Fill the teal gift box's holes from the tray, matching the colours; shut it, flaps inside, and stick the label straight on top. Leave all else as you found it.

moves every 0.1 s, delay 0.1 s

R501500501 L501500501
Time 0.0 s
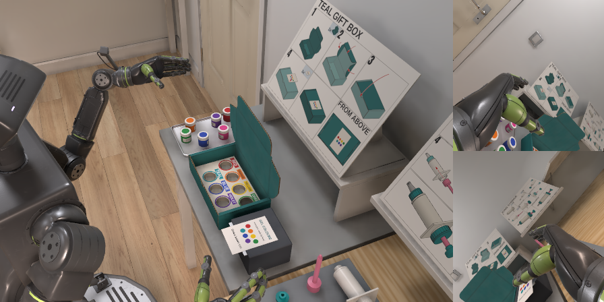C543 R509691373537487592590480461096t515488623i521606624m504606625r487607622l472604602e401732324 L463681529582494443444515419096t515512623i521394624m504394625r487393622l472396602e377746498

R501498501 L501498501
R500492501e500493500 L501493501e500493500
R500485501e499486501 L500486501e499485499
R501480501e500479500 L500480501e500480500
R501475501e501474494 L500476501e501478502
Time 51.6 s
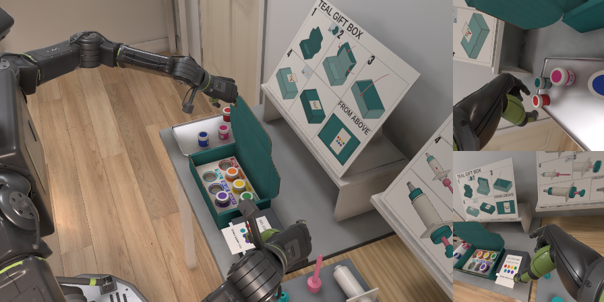C543 R530676385477567571595500531063t515494624i516601625m506544574r490540566l479539559e458668302 L502718538507586550401500513025t515481624i515426625m507456574r490460566l479461560e401665534

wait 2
L500500500t500502500i500498500
L501502499
L500509499
L499515500
L498511500
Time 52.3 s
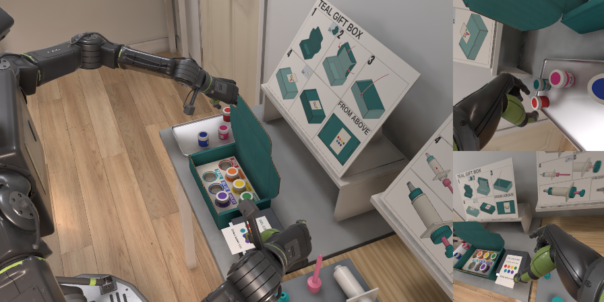C543 R530676385477567571595500531063t515494624i516601625m506544574r490540566l479539559e458668302 L503721538507586550401500513027t515482624i515424625m507456574r490460566l479461560e402667533

L499503500499500500500
hold
L499498500500500500500
Lt500495500i500505500
hold
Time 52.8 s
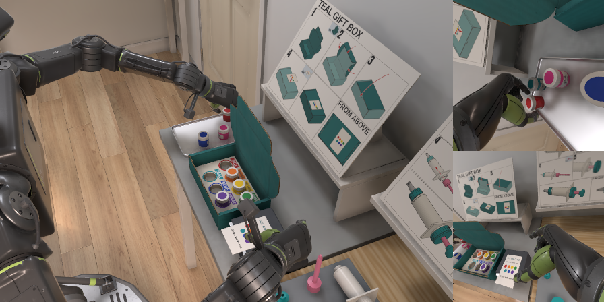C543 R530676385477567571595500531063t515494624i516601625m506544574r490540566l479539559e458668302 L502723537506587549401500513027t515483624i515424625m507456574r490460566l479461560e402667533

Lt500495500i500505500
Lt500496500i500505500
Lt500496500i500505500
hold
Li500503499
Lt501494499i501507498m500500498r500499498l500499498
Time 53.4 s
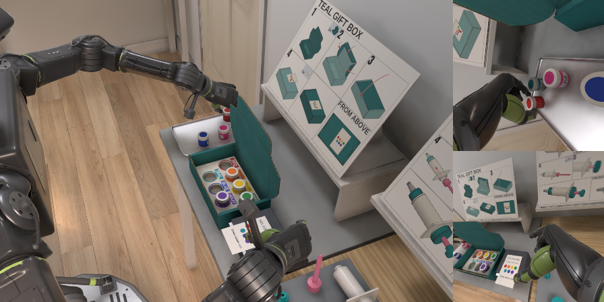C543 R530676385477567571595500531063t515494624i516601625m506544574r490540566l479539559e458668302 L502723537506587549401500513018t515477624i515431626m507456574r490460566l479461560e402667533

Lt501489497i502511497m500500497r500500497l500500497
Lm500500497
L499497500t501489498i501511498m500500497r500500497l501500497
L499484500m500500497r500500497
L499468500m500500497l501499498
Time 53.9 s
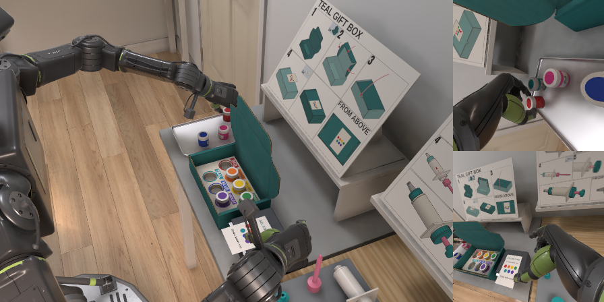C543 R530676385477567571595500531063t515494624i516601625m506544574r490540566l479539559e458668302 L502722537506587549401500513016t515475624i516432625m507456570r490460562l479461556e402667533

L496456495m500500497r500500497l500500498
L492453488e498480506
L485460475500502500500m500500497r500499497l500500498e496482506
L479472464500503500500
L476484457500504500500m500500497l500499498
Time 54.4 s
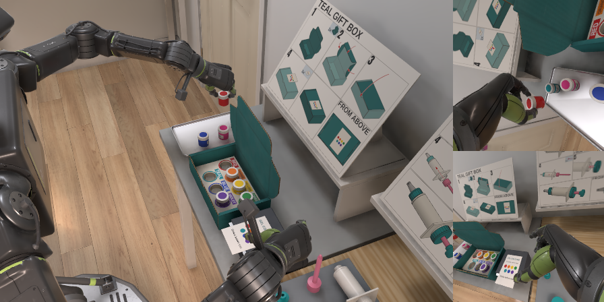C543 R530676385477567571595500531063t515494624i516601625m506544574r490540566l479539559e458668302 L497700527508587549401501515016t515476624i515432625m507456565r491459558l479460553e399658537

L476494454500504501500r499499499
L481499451500504501500
L488500449500504500500m500499499r499499499l500499499
L499500448499504500500e525504487
L510501449499505501500e534502481
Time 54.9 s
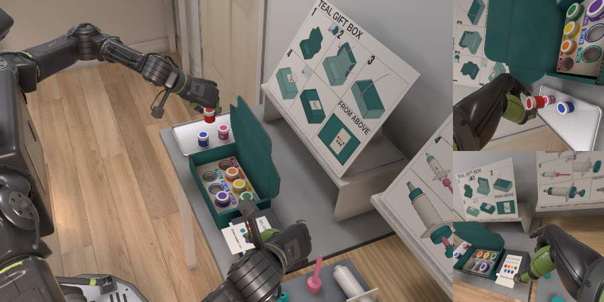C543 R530676385477567571595500531063t515494624i516601625m506544574r490540566l479539559e458668302 L490698500512587549403501523017t515476624i515432625m507455563r490458556l478459551e404660534

L520505453500505501500t500489497r500499499l500499500e537505476
L523512459500504500500e534509474
L518523469e524512478
L511532481500502500500e513518483
L505532491e504518490
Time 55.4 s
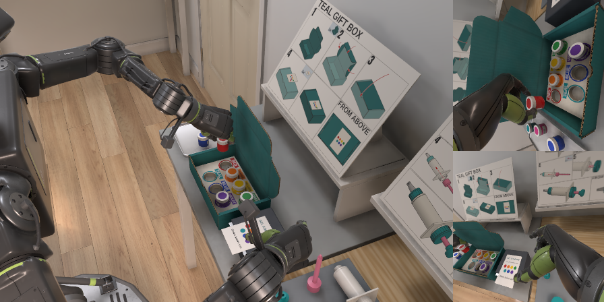C543 R530676385477567571595500531063t515494624i516601625m506544574r490540566l479539559e458668302 L501708480514587548404499529017t515475624i515432626m507455563r490457556l478458551e420665522

L501527497e500514495
L499514500
hold
hold
hold
L499500501
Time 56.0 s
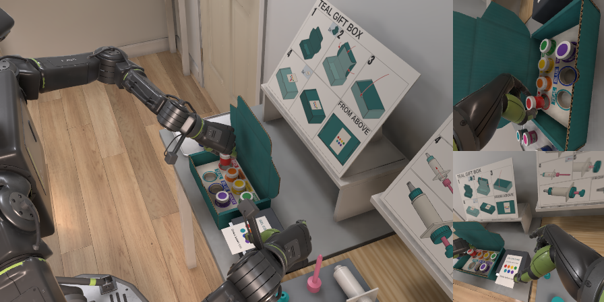C543 R530676385477567571595500531063t515494624i516601625m506544574r490540566l479539559e458668302 L502715479514587548405499530017t515475624i515432626m507455563r490457556l478458551e420669521

hold
L498502500500500499500
L498507498500500497500
L498512499
L499514500
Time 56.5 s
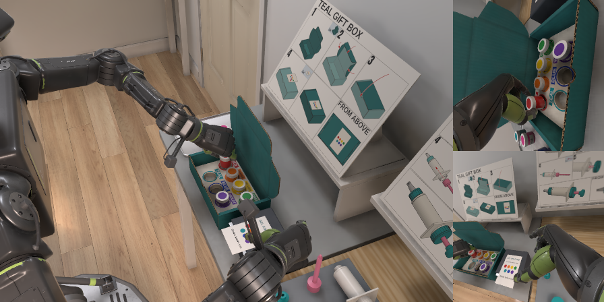C543 R530676385477567571595500531063t515494624i516601625m506544574r490540566l479539559e458668302 L501719479516586548405502530017t515475624i515432626m507455563r490457556l478458551e419671520

L499511500
hold
hold
hold
hold
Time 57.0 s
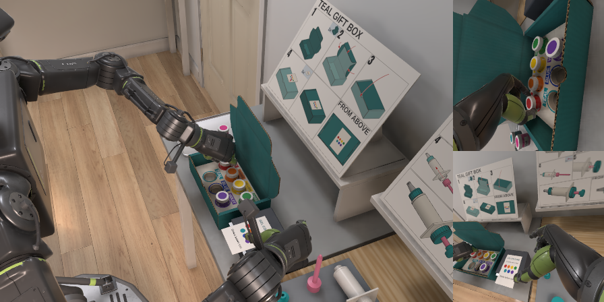C543 R530676385477567571595500531063t515494624i516601625m506544574r490540566l479539559e458668302 L502722479517586548405502530017t515475624i515432626m507455563r490457556l478458551e418673520

hold
L499499501
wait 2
Lt501495499i501506499
Lt500501500i500501500
Lt500502500i500498500
Lt500504500i500496500
Lt500504500i500495500
hold
Lt500501500m500501505r500500503l501502503
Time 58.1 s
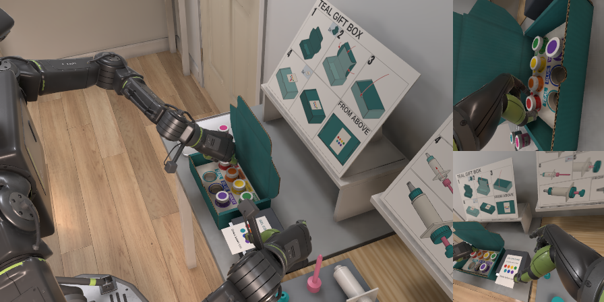C543 R530676385477567571595500531063t515494624i516601625m506544574r490540566l479539559e458668302 L502722479517586548405502530024t515480624i515427626m507455563r490457556l478458551e418673520

Lm500502507r500501504l500501503
L498490501m500502508r500502507l500501504
L498476502m500500506r500501504l500501502
L493470512500503500500r500499504l501502504
L485475528500508500500m499499502r500500502
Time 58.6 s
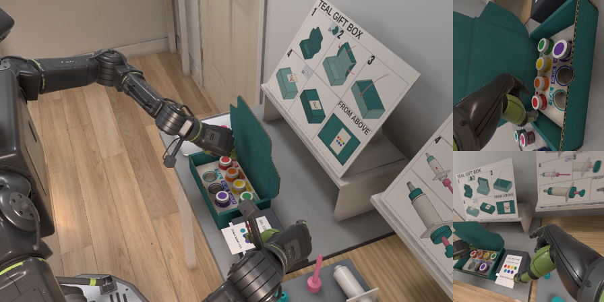C543 R530677385477567571595500531063t515494624i516601625m506544574r490540566l479539559e458668302 L500714481517586548405502532024t515480624i515426626m507457573r490459563l478460556e417669523

L478485541500512500500r500500502l501501503e459481535
L475494547500514500500m500500501e450482535
L478499550500516501500m500500501r500501501l500500502e450482529
L486500551500517502500r500501501
L500499549500517501500
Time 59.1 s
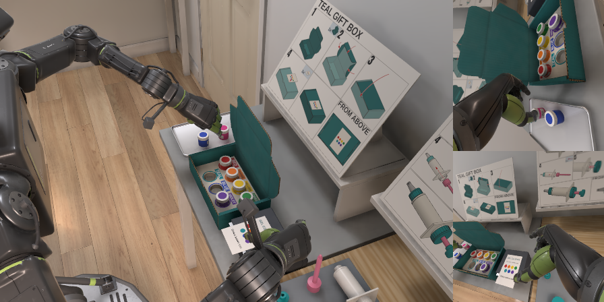C543 R529676385477567571595500531063t515494624i516601625m506544574r490540566l479539559e458668302 L490711506529586542417500556024t515480624i515426626m506457574r490460565l478461559e392659539

L515499544500516501500r500500501
L526500539500515501500
L533502533500515500500
L533506526500514500500
L522513517500509500500
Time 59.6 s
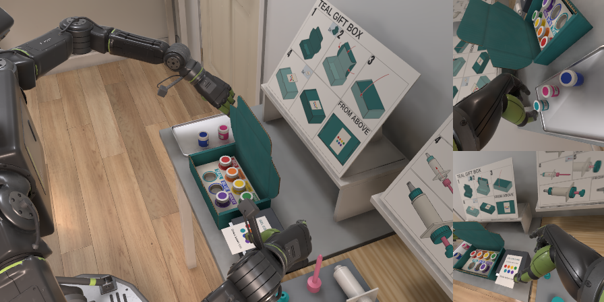C543 R530676385477567571595500531063t515494624i516601625m506544574r490540566l479539559e458668302 L504712526538587532436500577024t515480624i515426626m506456574r490460566l478461560e398657537

L510517509
L503510503
hold
L499499500
hold
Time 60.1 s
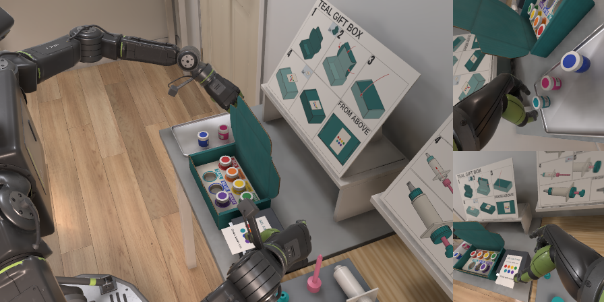C543 R530676385477567571595500531063t515494624i516601625m506544574r490540566l479539559e457668302 L507717528539587531438500579024t515480624i515426626m506456574r490460566l478461560e401661535

L499500501t501502500i500498499
L501503502
L502507502500501499500i500498500
L502512501t500501500
L500514500
L498509500
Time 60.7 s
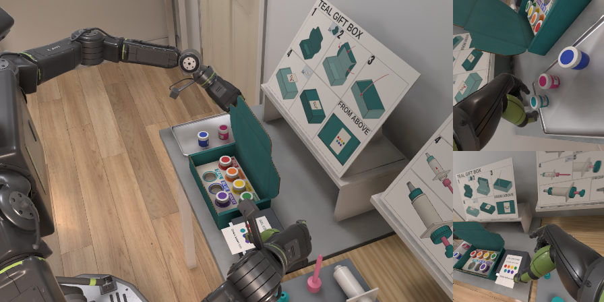C543 R530676385477567571595500531063t515494624i516601625m506544574r490540566l479539559e458668302 L508721529540587530439500579027t515482624i515423626m506456574r490460566l478461560e403664533

hold
L499499500
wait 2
Lt500498500i500503500
Lt500495500i500510500
Li500505500
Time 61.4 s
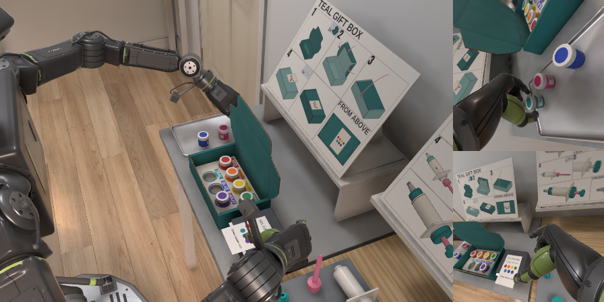C543 R530676385477567571595500531063t515494624i516601625m506544574r490540566l479539559e458668302 L508723529540586531439500579026t515482624i515425626m506456574r490460566l478461560e403664533

Li500506500
Lt500497500i500504499
hold
Lt500499500i500502499
Lt500495499i500506499m500500499r500500499l501499499
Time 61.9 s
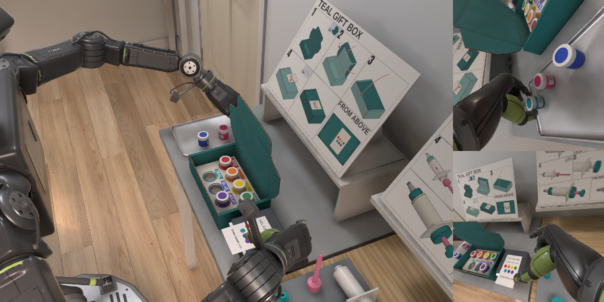C543 R530676385477567571595500531063t515494624i516601625m506544574r490540566l479539559e458668302 L508723529540586531439500579019t515478624i515432625m506456574r490460566l478461560e403664533

Lt500490498i501510498m500500497r500500497l501500497
Lt500489498i501511498
Lt501489498i502511498m500500497r500500497l501500497
L498488500t501488498m500500497r500500497l501500497
L497472498m500500497e497483506
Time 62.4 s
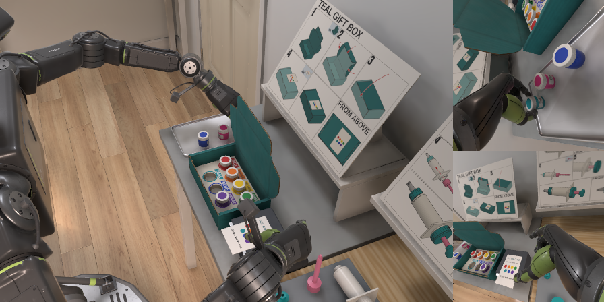C543 R530676385477567571595500531063t515494624i516601625m506544574r490540566l479539559e458668302 L508723529540586531439500579017t515477624i515433625m506456571r490460563l479461557e403664533

L489462491m500500497r500500497l500500498
L479462481t501489498i500511497m500500497r500500497l500500498
L470471472500501500500
L465484465500502500500m500500497r500499497l500499498
L466494460500503500500
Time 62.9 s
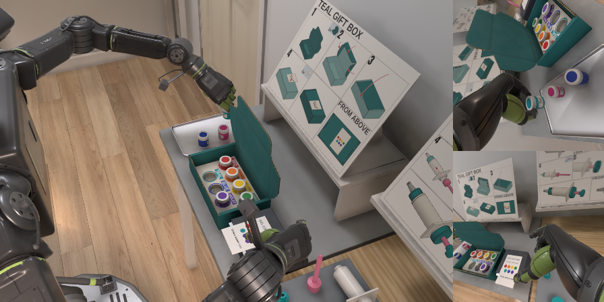C543 R530676385477567571595500531063t515494624i516601625m506544574r490540566l479539559e458668302 L498706519541586531440500580017t515477624i515433625m506456566r490460559l479461553e391653540

L470498456
L478499452499502501500i502511497m500499498r499499499l500499499
L486500449499502501500e511499497
L494500447499502500500e521502493
L501500446500502500500r500498499l500499499
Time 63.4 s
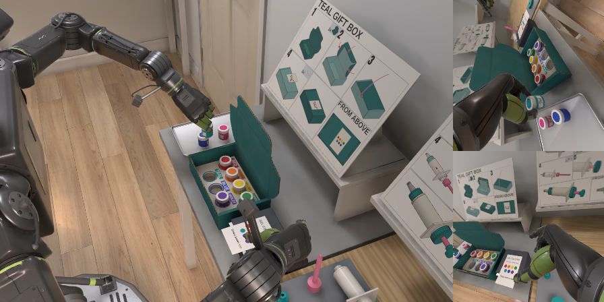C543 R530676385477567571595500531063t515494624i516601625m506544574r490540566l479539559e458668302 L487706492541586529443500582018t515477624i515433625m506455563r490458556l478459551e393653539

L505505449500502500500
L505512454499502500500
L503519467499502500500
L501523483
L499517494
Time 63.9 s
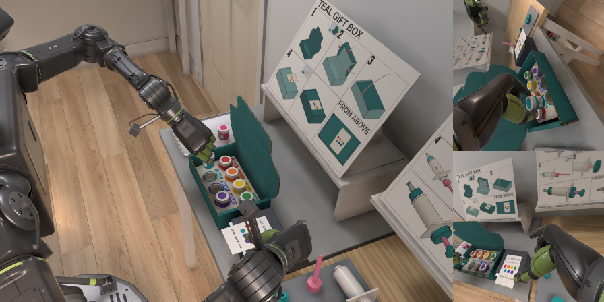C543 R530677385477567571595500531063t515494624i516601625m506544574r490540566l479539559e458668302 L490712469542587527446500584018t515477624i515433625m506455563r490457556l478458550e407662532

L498507499
hold
hold
L500505501501500499500
L500512501502500499500
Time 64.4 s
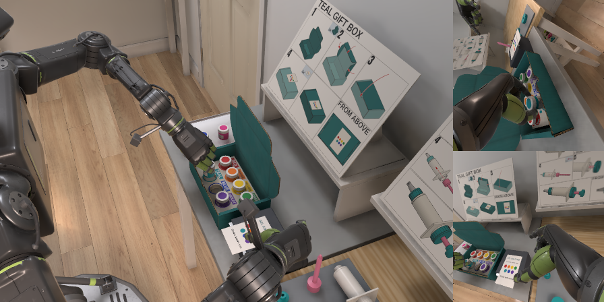C543 R530676385477567571595500531063t515494624i516601625m506544574r490540566l479539559e458668302 L490716468543586527446500584018t515477624i515433625m506455563r490457556l478458550e407664531

L499515501502500500500
L499514501
L499508500
L499502500
hold
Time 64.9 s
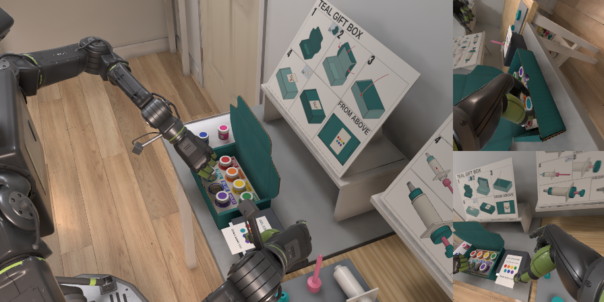C543 R530676385477567571595500531063t515494624i516601625m506544574r490540566l479539559e458668302 L490723468543586529446498584018t515477624i515433625m506455563r490457556l478458550e407667530

hold
Lt501494499i501505499
Lt501500500i500501500
Lt500502500i500498500
Lt500504500i500496500
Lt500504500i500496500
hold
Lt500501500i500497500m500501505r500502504l500501504
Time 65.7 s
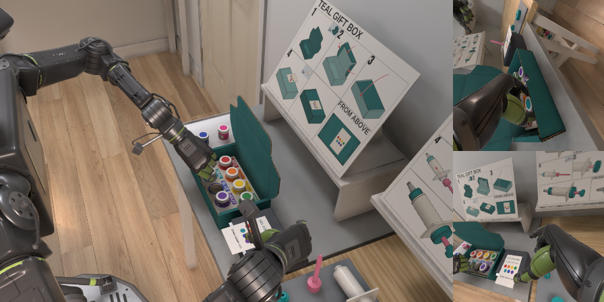C543 R530676385477567571595500531063t515494624i516601625m506544574r490540566l479539559e458668302 L490723468542586529446498584024t515482624i515429625m506455563r490457556l478458550e407667530

Lt500499500m500502507l500501503
L498492502i500498500m500501509r500502507l501502506
L498479505m500500506r500500504l501501502
L498473513498499501500m500499504r500500504l501502503
L496477522495496505500r500500502l501501503
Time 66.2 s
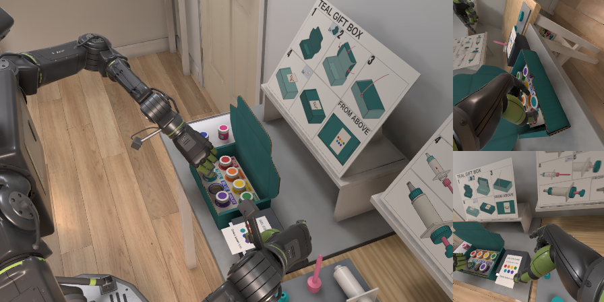C543 R530676385477567571595500531063t515494624i516601625m506544574r490540566l479539559e458668302 L490716471542586528446499584025t515481625i515426625m506457573r490459563l479461556e405663532

L496484529493494509500r500500502e489477511
L497490532491493511500m500500501r500500502e488481510
L496494535490493512500l500500501
L495496539490493512500r500501501
L495498540490492512500
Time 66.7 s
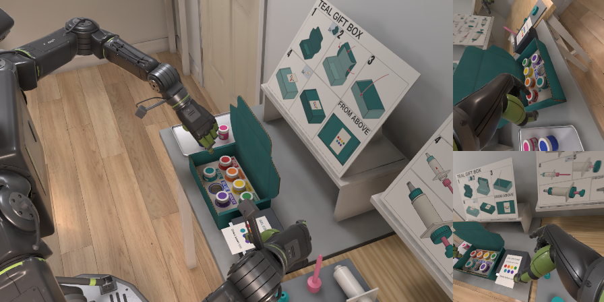C543 R530676385477567571595500531063t515494624i516601625m506544574r490540566l479539559e458668302 L487711489521596517435501576025t515481625i515426625m506456574r490459566l479462559e397655538

L495500538490492512500
L496502534490493511500
L496504531491494510500
L497509524494495508500
L497515517497497504500
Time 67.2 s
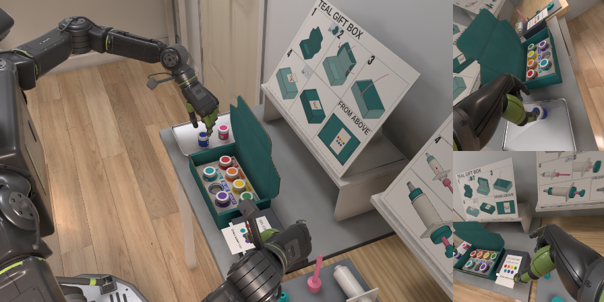C543 R530676385477567571595500531063t515494624i516601625m506544574r490540566l479539559e458668302 L484714506501600501426500567025t515481625i515426625m506456574r490460566l479462559e394656539

L497514509
L498506504
hold
hold
L500501502t500502500i500498500
L500504504500501500500
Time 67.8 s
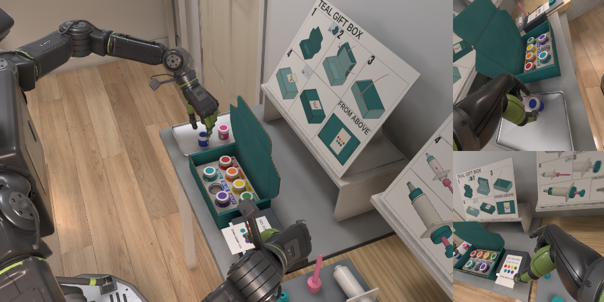C543 R530676385477567571595500531063t515494624i516601625m506544574r490540566l479539559e458668302 L483718508500600500426500567025t515481625i515426625m506456574r490460566l479462559e394658538

L499510503
L499515501e503504498
L499511500
hold
hold
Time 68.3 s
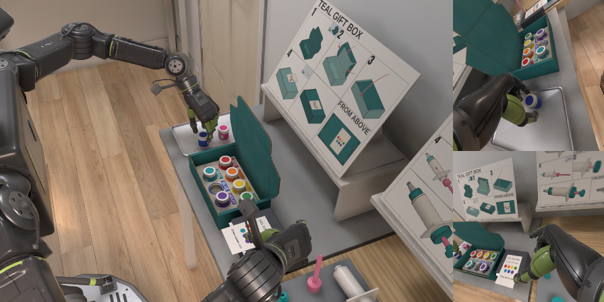C543 R530676385477567571595500531063t515494624i516601625m506544574r490540566l479539559e458668302 L484723509500600500426500567028t515483624i515424625m506456574r490460566l479462559e395660538

hold
Lt500494500i500505500
hold
Lt500494500i500505500
Lt500495500i500505500
Lt500496500i500505500
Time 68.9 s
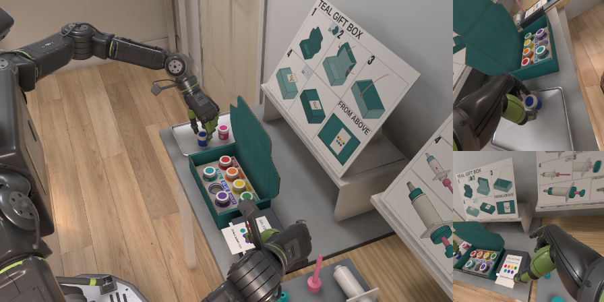C543 R530676385477567571595500531063t515494624i516601625m506544574r490540566l479539559e458668302 L484723509500600500426500567019t515477625i515429626m506456574r490460566l479462559e395660538

Lt500497499i500503499
Lt501493498i501507498m500500498r500500498l500499499
Lt501489497i501511497m500500497r500500497l501500497
L499497500m500500497
L499485499i501511498m500500497r500500497l501499497
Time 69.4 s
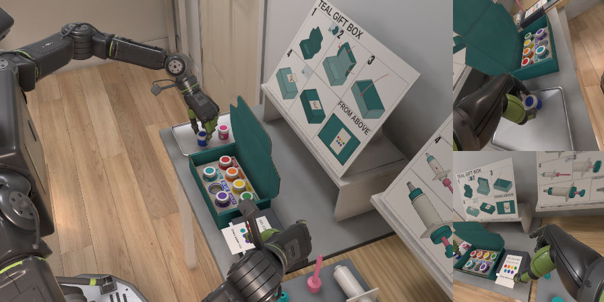C543 R530676385477567571595500531063t515494624i516601625m506544574r490540566l479539559e458668302 L484723509500600500426500567017t515475624i515431625m506456571r490460563l479461557e395660538

L500471495m500500497r500500497l501499497
L502464484500499500500m500500497
L505464472500497500500m500500497r500500497l500500498
L508474461500496500500e515485496
L509486453500495500500m500500497r500499497l500500498
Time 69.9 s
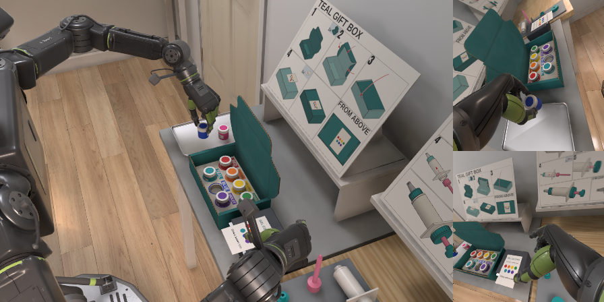C543 R530676385477567571595500531063t515494624i516601625m506544574r490540566l479539559e458668302 L486707498500600500424500565017t515475624i515431625m507456567r490460559l479460553e398653538

L509494450500495500500
L509498449500495500500m500500497l500499499
L509499449500495500500
L508501451500495500500m500499498r499499499l500499499e529498482
L508508454499495499500e527501481
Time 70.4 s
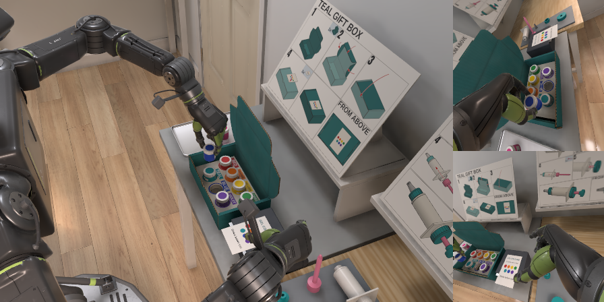C543 R530676385477567571595500531063t515494624i516601625m506544574r490540566l479539559e458668302 L492706473499600501418499558017t515475624i515431625m507456564r490459557l479459552e410651532

L507515460499496499500
L503520475500497500500t500490498r500499499l500499499
L500522490500499500500
L499514498
hold
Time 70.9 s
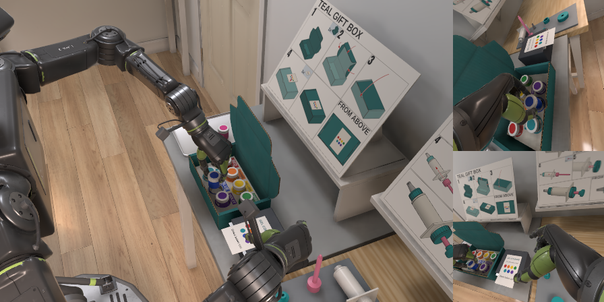C543 R530677385477567571595500531063t515494624i516601625m506544574r490540566l479539559e458668302 L495716458499600500416499554017t515475624i515431625m507455563r490458556l478458551e420656524

hold
hold
L501505500500500499500
L502511500500500498500
L501514501
L500513501
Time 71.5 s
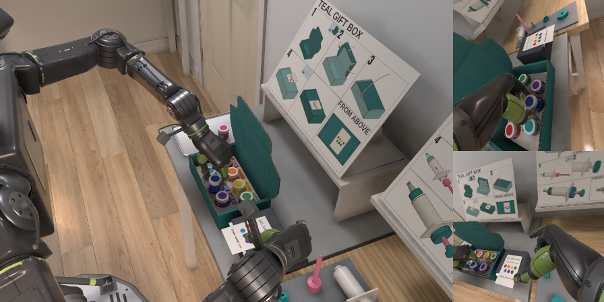C543 R530676385477567571595500531063t515494624i516601625m506544574r490540566l479539559e458668302 L496719458501600500416501554017t515475624i515431625m507455563r490458556l478458550e421659523

L499508501
hold
hold
Rt500507500i500493500 Lt500492498i501508498r500499500
Rt500513500i500487500 Lt500497500i500503500r500499500
Rt500513500i500488500 Lt500501500i500499500r500501500
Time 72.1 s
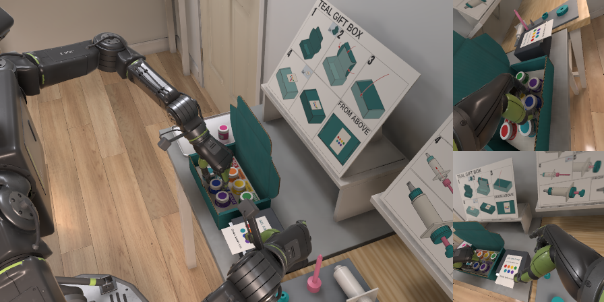C543 R530676385477567571595500531061t515495624i516599625m506544574r490540566l479539559e458668302 L496722458501600500416501554017t515475624i515431625m507455563r490458556l478458550e420660523

Rt499513500i499488500 Lt500503500i500497500r500501500
Rt499513500i499487500 Lt500504500i500496500
Rt500513500i500488500
Rt500511500i500488500 L499499500m500501503r500501502l500501502
Rt500508500i500495500 Lm500501507r500501503l501502505
